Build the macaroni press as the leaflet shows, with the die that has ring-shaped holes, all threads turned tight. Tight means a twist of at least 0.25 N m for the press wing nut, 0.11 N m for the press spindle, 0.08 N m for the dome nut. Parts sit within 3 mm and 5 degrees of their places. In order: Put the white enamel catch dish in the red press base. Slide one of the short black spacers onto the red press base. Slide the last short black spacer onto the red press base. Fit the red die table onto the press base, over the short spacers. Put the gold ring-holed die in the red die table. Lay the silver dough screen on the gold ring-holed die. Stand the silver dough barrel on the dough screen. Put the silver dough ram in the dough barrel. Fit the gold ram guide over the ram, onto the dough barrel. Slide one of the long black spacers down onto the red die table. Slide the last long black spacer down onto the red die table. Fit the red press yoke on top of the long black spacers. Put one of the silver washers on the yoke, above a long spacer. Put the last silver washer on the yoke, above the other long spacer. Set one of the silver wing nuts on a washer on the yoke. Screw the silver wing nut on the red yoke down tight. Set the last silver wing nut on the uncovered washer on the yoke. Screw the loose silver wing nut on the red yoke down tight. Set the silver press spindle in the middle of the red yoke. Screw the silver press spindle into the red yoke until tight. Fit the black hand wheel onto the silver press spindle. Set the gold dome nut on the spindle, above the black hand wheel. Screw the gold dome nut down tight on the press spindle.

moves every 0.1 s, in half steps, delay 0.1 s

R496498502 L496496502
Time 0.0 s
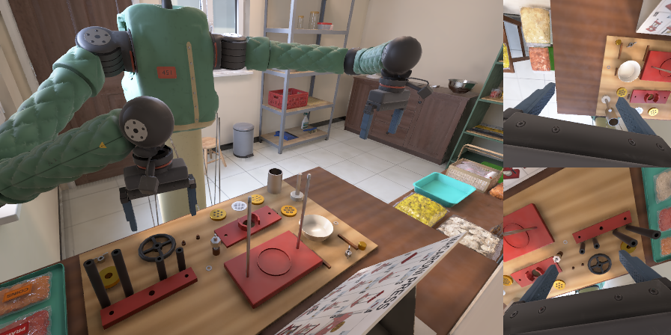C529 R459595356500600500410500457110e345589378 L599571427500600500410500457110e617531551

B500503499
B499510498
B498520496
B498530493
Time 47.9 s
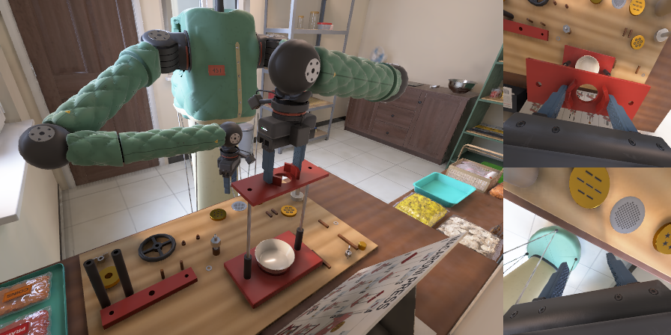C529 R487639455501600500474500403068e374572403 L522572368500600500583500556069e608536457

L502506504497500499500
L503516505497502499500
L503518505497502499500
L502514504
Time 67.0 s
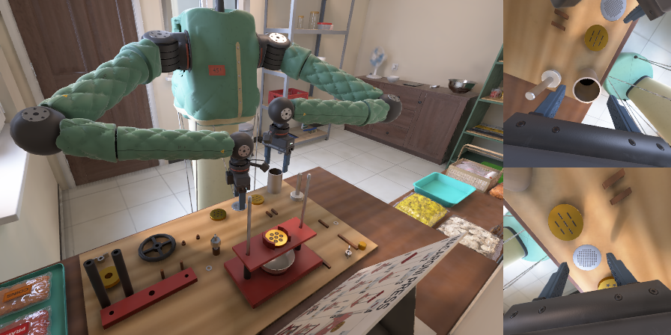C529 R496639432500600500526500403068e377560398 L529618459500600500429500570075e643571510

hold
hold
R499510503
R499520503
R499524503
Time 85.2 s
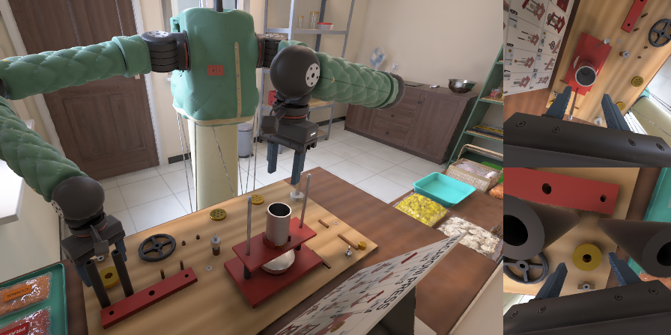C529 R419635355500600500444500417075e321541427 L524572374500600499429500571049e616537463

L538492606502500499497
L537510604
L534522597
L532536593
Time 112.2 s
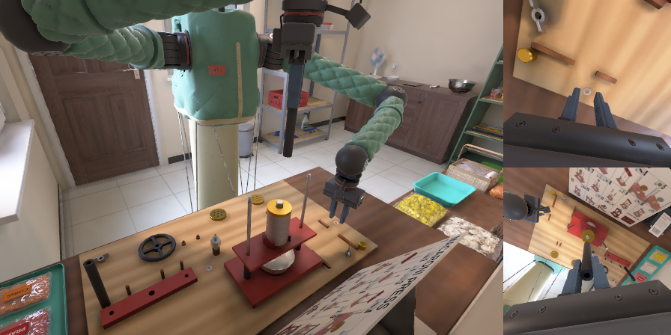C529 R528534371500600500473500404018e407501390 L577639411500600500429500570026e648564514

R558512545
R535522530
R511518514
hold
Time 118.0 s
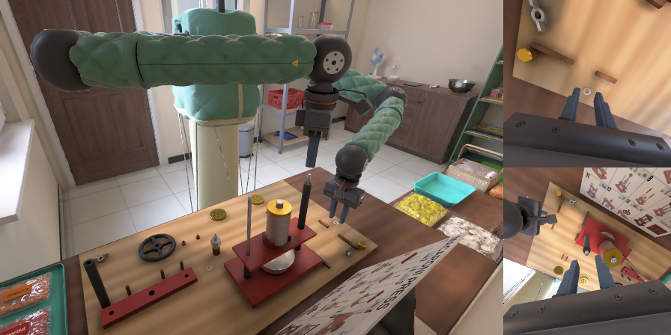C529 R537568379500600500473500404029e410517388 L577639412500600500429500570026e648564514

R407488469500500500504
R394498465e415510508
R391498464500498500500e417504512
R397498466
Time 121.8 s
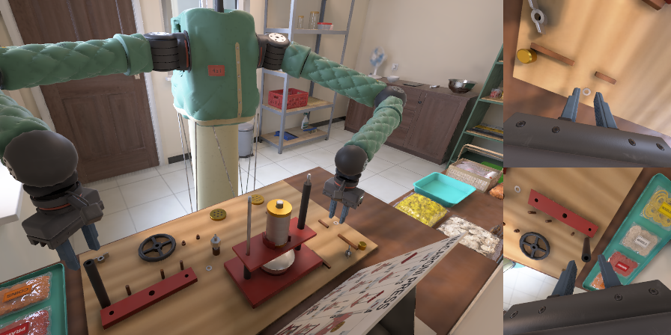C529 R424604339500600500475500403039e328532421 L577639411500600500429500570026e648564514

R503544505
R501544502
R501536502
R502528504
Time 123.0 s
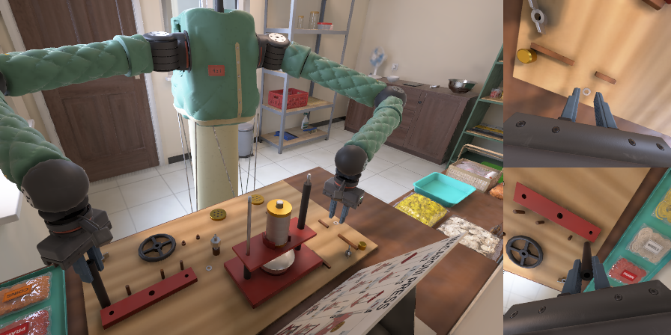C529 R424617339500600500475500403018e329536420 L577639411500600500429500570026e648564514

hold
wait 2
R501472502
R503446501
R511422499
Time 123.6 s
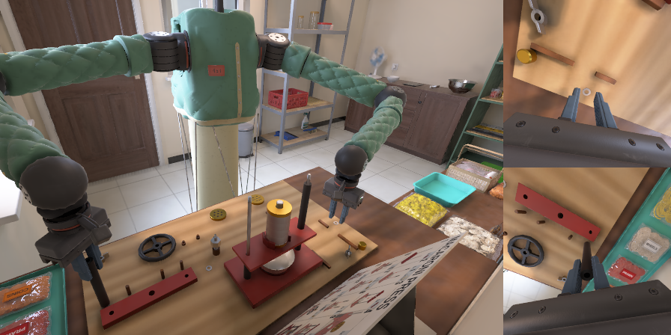C529 R424612339500600500475500403018e328535420 L577639411500600500429500570026e648564514

R521412498e522476481
R538406497e532474474
R552402493e546474462
R558402492e553474459
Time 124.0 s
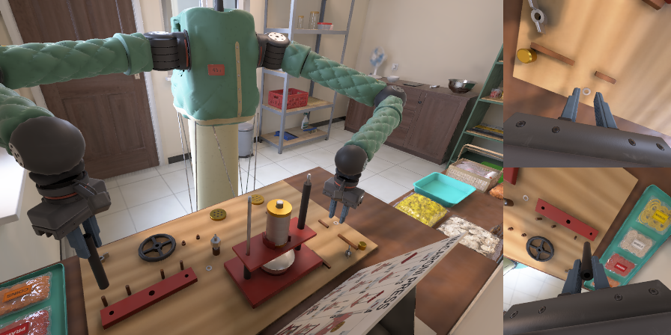C529 R431594337500600499475499403018e332529417 L577639411500600500429500570026e648564515

R557404490500502500500
R557398490
R557404494
R557402494e561468461
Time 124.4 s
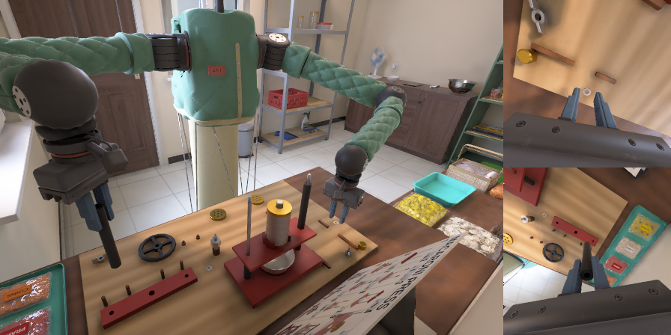C529 R443574335500600500474500403018e340523411 L577639411500600500429500570026e648564514

R558402492e564462462
R558404492
R558404492
R562406494
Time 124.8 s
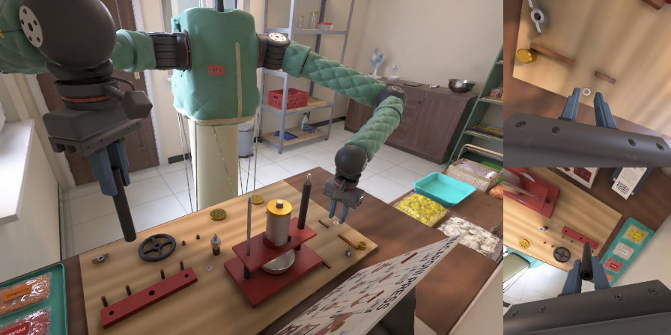C529 R455554332500600500474500403018e351515405 L577639411500600500429500570026e648564514

R564410500500502500500
R572418512e576464470
R581430525e577466471
R589452541e577478471
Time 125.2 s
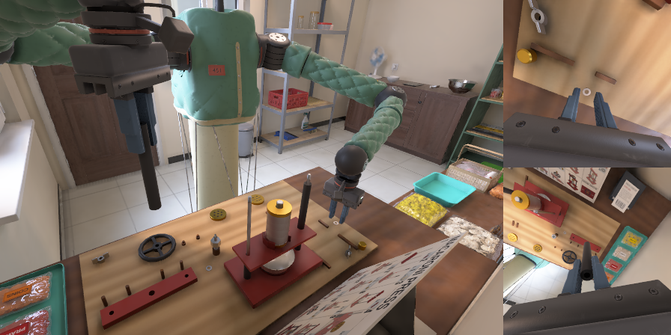C529 R470538334500600500473500404018e364507400 L577639411500600500429500570026e648564514

R591470554e572490474
R590486561e569492477
R589494564e570494479
R587498564e568500480
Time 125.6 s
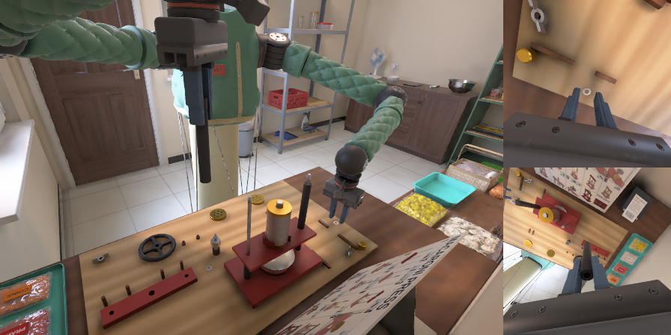C529 R489534345500600500473500404018e375504396 L577639411500600500429500570026e648564514

R584500564e566504481
R561512548e555508484
R537522531
R513516514
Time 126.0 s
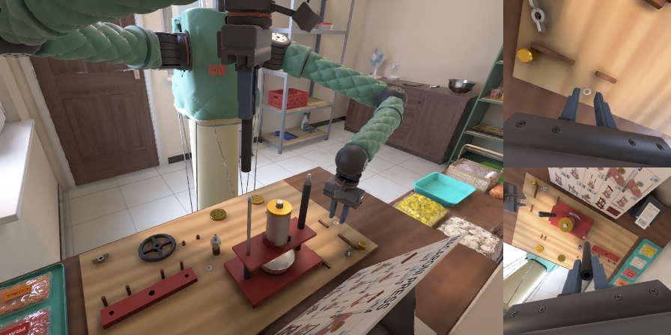C529 R504537355500600500473499404018e384504394 L577639411500600500429500570026e648564514

hold
R496498502
hold
hold
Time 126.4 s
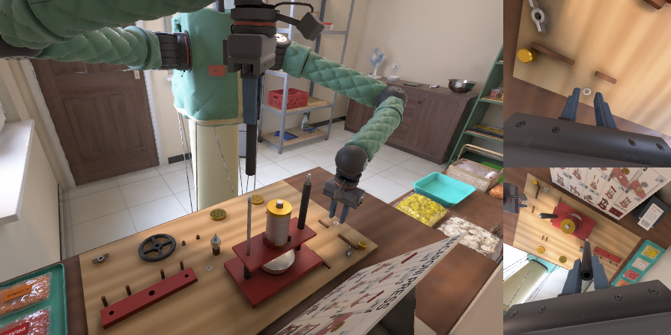C529 R504538356500600500473500404018e385505393 L577639411500600500429500570026e648564515

hold
R496496502500502500500
hold
hold
hold
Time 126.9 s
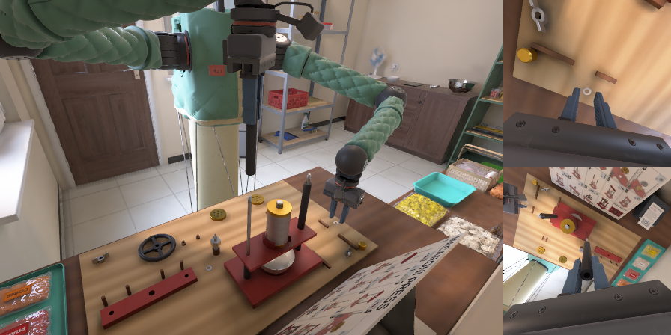C529 R504538356500600500472500404018e384505393 L577639411500600500429500570026e648564515

R497516504
R499536503
R499548503
R499546503
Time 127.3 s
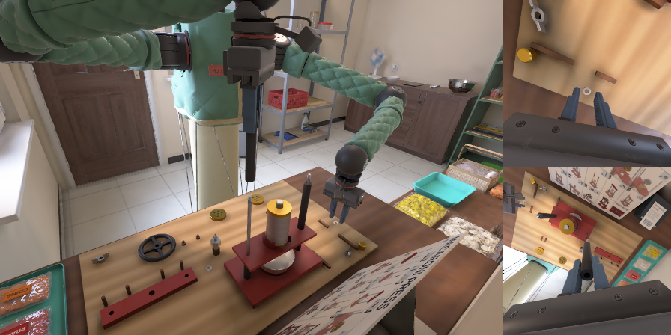C529 R504544356500600500472500404018e384508393 L577639411500600500429500570026e648564515

R499540503
R499532503e507516496
R497522504
R497516504
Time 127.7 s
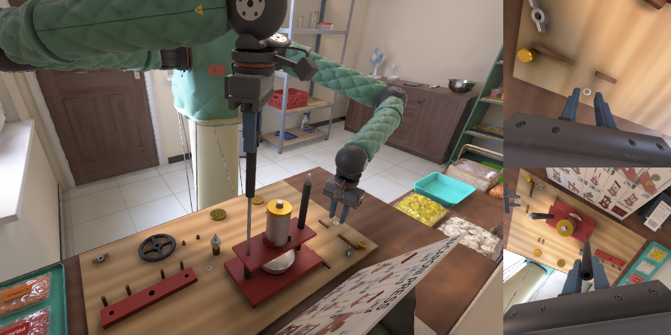C529 R504552356500600500472500404018e383511393 L577639411500600500429500570026e648564515

R496518502
R498516501
hold
R499504503
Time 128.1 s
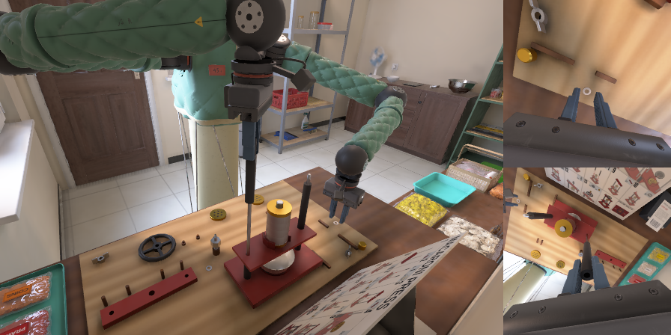C529 R504555356500600500472500404018e383512393 L577639411500600500429500570026e648564515

hold
hold
R498496501
R498490501
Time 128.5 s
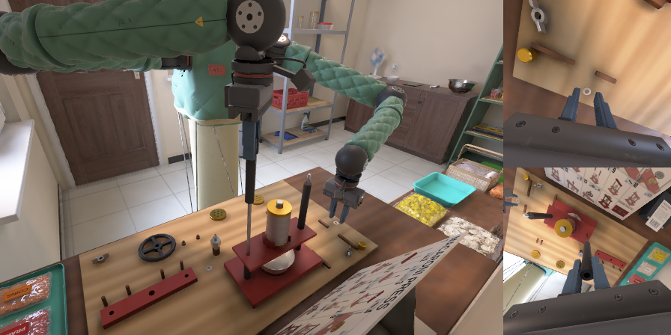C529 R504555356500600500472500404018e383512393 L577639411500600500429500570026e648564514

hold
R499494503
R499502503
R499508503
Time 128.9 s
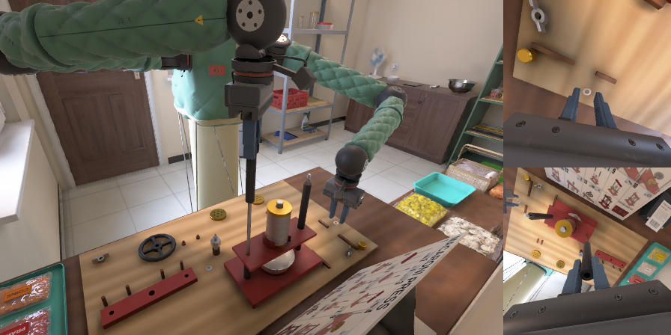C529 R504555356500600500472500404018e383512393 L577639411500600500429500570026e648564515

hold
hold
hold
hold
R497522504
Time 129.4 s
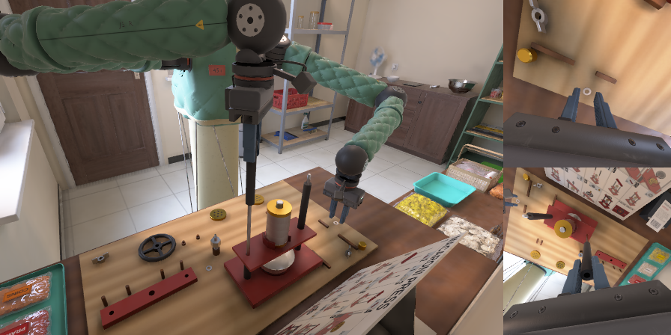C529 R504556356500600500472500404018e383513393 L577639411500600500429500570026e648564515

R497550504
R498576501e511538495
R498586501
R498590501
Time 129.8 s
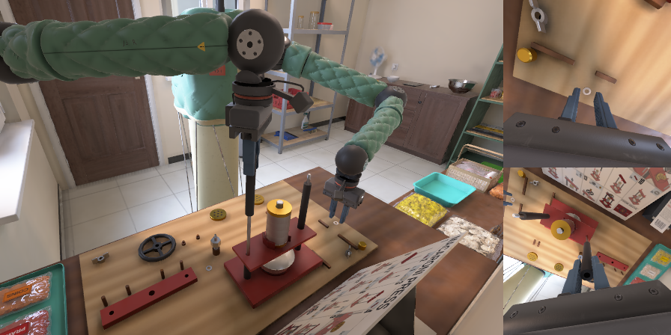C529 R504568356500600500472500404018e383519392 L577639411500600500429500570026e648564515

R497590504
R497586504e510546497
R499572503e516538497
R499554503e516528497
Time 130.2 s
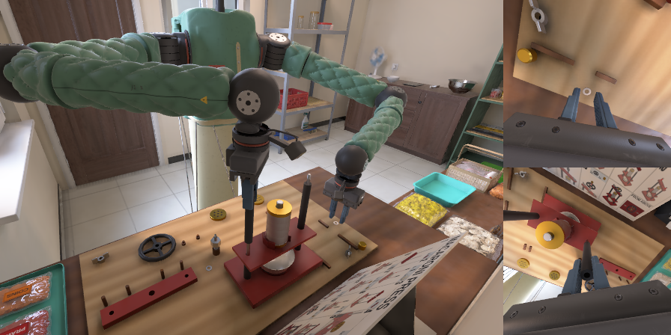C529 R504587356500600500472500404018e382528392 L577639411500600500429500570026e648563515

R499536503
R498516501
hold
hold
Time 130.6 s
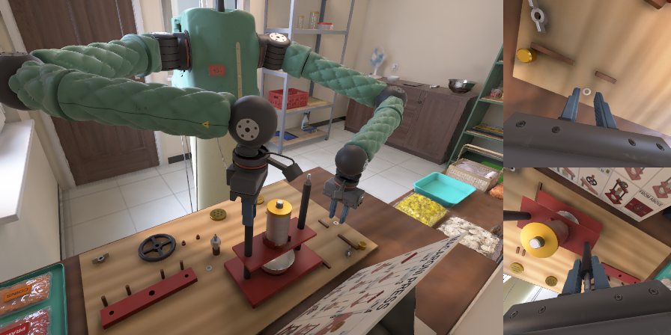C529 R504593356500600500472500404018e383529392 L577639411500600500429500570026e648564515

hold
R498500501500500500511
hold
hold
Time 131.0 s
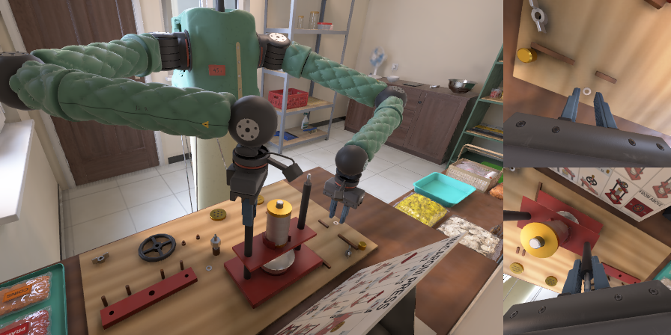C529 R504593356500600500472500404028e383530392 L577639411500600500429500570026e648564514

hold
hold
hold
hold
R499472503
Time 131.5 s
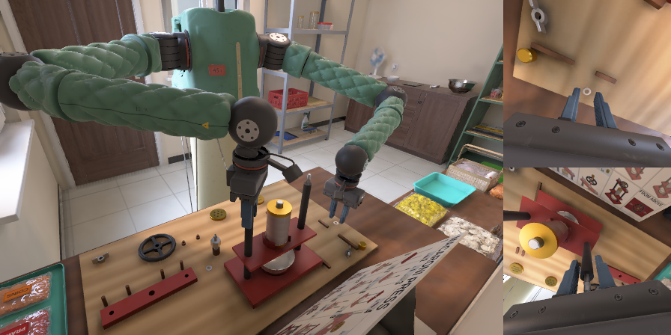C529 R504594356500600500472500404029e383530392 L577639411500600500429500570026e648564515

R499448503
R499428503
R497422504
R497418504500498500500e512468497 Le493508490
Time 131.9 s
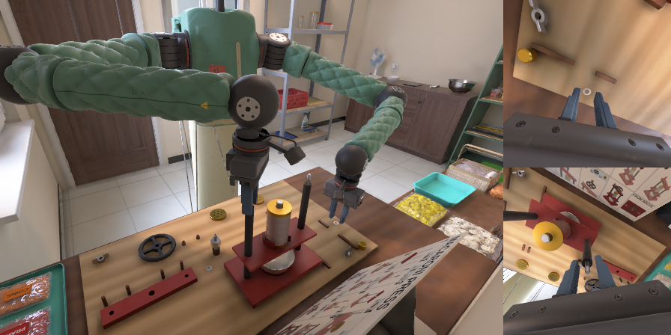C529 R504581356500600500472500404029e382525392 L577639411500600500429500570026e648564515

R496418502500492500504e514464497
R491428500500482500500
R479448499500474500509
R456470492500468500500
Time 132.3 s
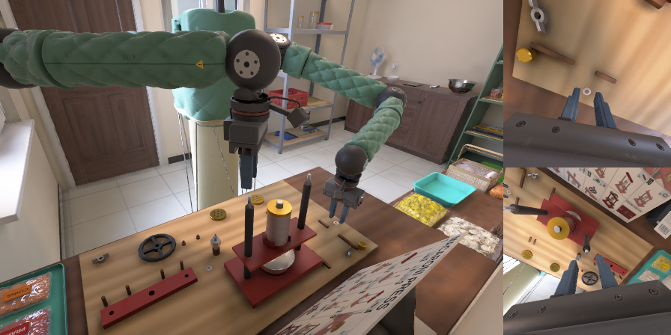C529 R502567356500600500484500401038e381518393 L577639411500600500429500570026e648564515

R435490489500466500504
R421502485500464500500
R420510486500462500504e450512516
R421528485500464500500e454516516
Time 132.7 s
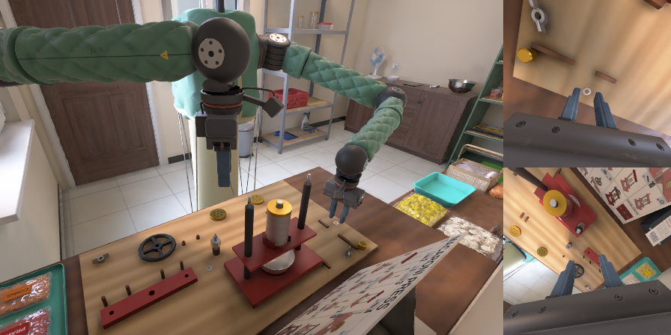C529 R488567353500600500510500401046e368519397 L577639411500600500429500570026e648564515

R429546488500470500500e460522515
R442566490500478500500
R455570491500484500503
R461576492500486500500
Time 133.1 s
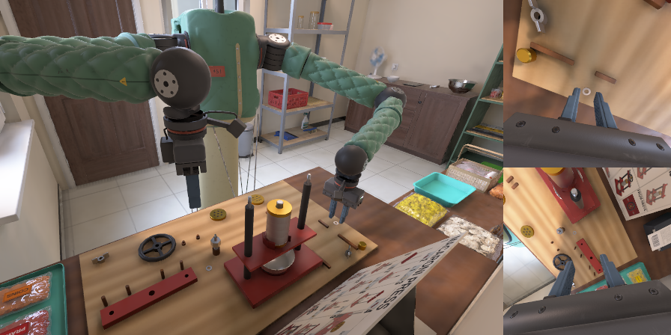C529 R475580350500600500528500404049e358524401 L577639411500600500429500570026e648565515

R462576494500486500500
R461578497500486500500e488534508
R462576494498488501504e489530505
R462576494498488501500e492532506
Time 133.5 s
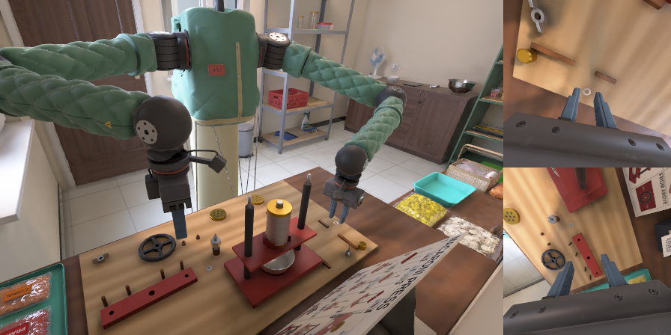C529 R467596348500600500537500407053e353530404 L577638411500600500429500570026e648563515

R462580496500488500500e492538506
R463572493500488500500
R460580495500488500503
R462576494500486500500
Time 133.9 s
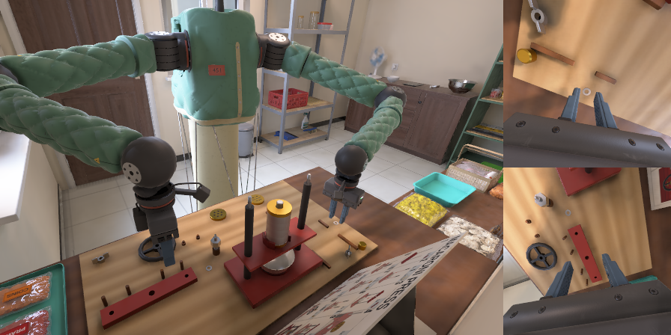C529 R459614346500600500546500411056e348537406 L577639411500600500429500570026e648564515

R462576494500486500500
R462576496498488501500e500530504
R464570495498490501500e502526504
R473556495500490500500e508522498
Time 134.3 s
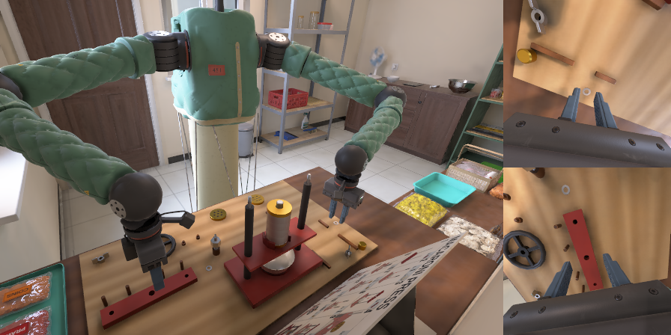C529 R451630345500600500554500416056e345543409 L577639411500600500429500570026e648564515

R483538497499492498503
R491516500
R497502504
hold
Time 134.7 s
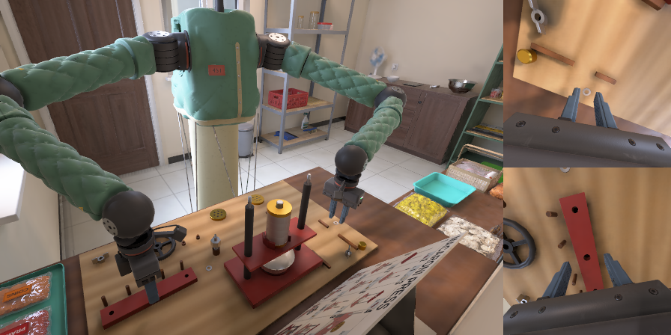C529 R448636344501600500557500418059e344544410 L577639411500600500429500570026e648564515

hold
R501496502
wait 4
R504496503
hold
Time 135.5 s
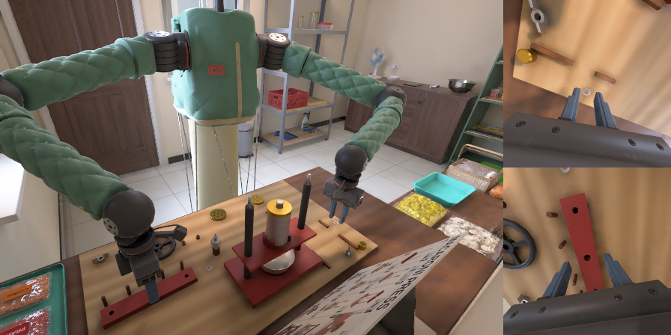C529 R448636344501600500556500417059e345544410 L577639411500600500429500570026e648564515

hold
hold
R499512503
R499528503
R499534503
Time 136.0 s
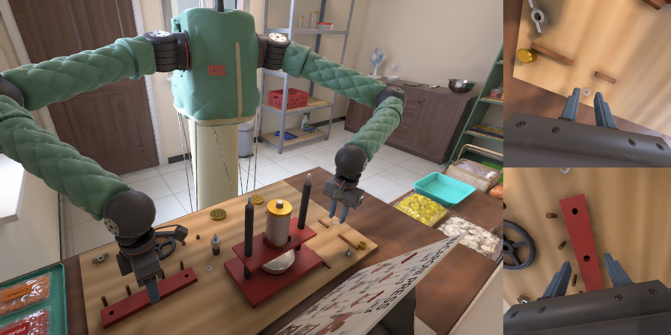C529 R448638344501600500556500417059e345546410 L577639411500600500429500570026e648564515

R501524502
R502514504
hold
hold
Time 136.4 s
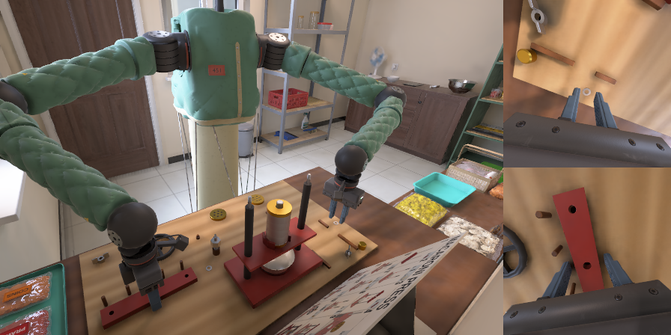C529 R449643344501600500557500418059e346548409 L577639411500600500429500570026e648564515

R499494503501500502460
R499496503501500502460
R501496502500500500460
R501498502500500500490
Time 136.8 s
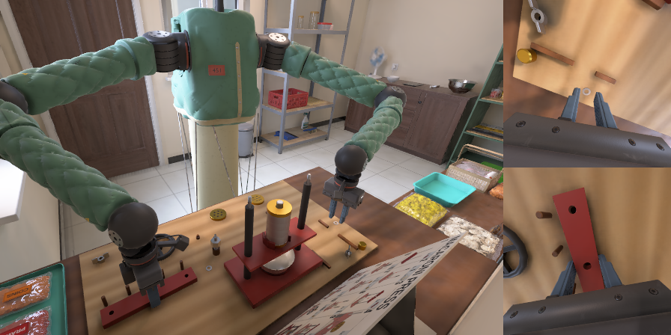C529 R448643344500600500557500418040e346548409 L577639411500600500429500570026e648564515

R501498502500500500490
R501498502500500500490
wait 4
R501474502
R504450503
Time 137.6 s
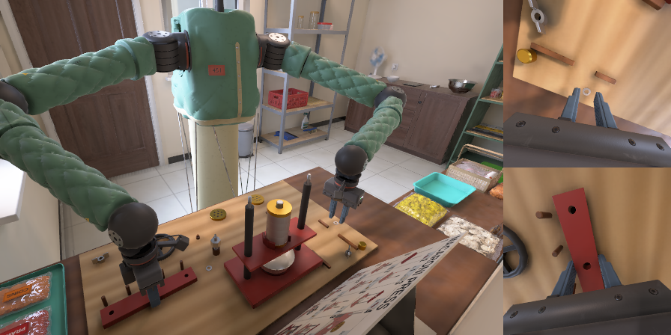C529 R448642345500600501557500418040e346547409 L577639411500600500429500570026e648564514

R519426506e514472487
R537412516
R552402519
R559406520
